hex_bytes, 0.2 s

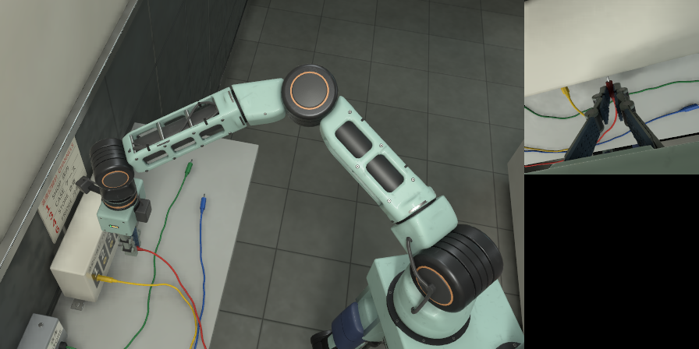R -209 1056 580, 0 100 0, 17 0 98, 10. Base. Camera 1123, 5 81 59, 100 -6 0

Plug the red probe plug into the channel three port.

8367FF800800800800FFF800800800
